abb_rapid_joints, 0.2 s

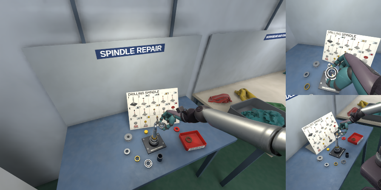R joints 74 37 78 115 12 31 -22, 473 82 241, -19 54 -82, 95 32 -1, 27, tips 15 17 124, 15 72 126, 7 45 62, -10 41 57, -22 41 51. Torso joints 663. Base. Camera 28 160 765, 81 7 -58, 8 -100 0
MoveAbsJ [73.5,36.5,78.5,114.6,11.7,31.1,-21.9], vmax, fine, tool0;
g_MoveTo 26.6;
Set_thumb [14.9,17.0,124.3];
Set_index [15.0,72.4,125.5];
Set_middle [6.6,44.8,62.4];
Set_ring [-9.6,41.4,56.7];
Set_little [-21.8,41.4,51.4];
Set_torso [662.6];
Set_base [0.0,0.0,0.0];

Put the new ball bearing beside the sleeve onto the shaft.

MoveAbsJ [63.0,38.0,74.0,108.6,10.2,32.8,-19.9], vmax, fine, tool0;
g_MoveTo 11.1;
Set_thumb [17.0,34.2,121.2];
Set_index [17.3,55.1,121.4];
Set_middle [6.6,44.3,63.1];
Set_ring [-10.6,42.3,55.9];
Set_little [-21.2,40.7,51.6];
Set_base [-0.1,0.1,0.0];
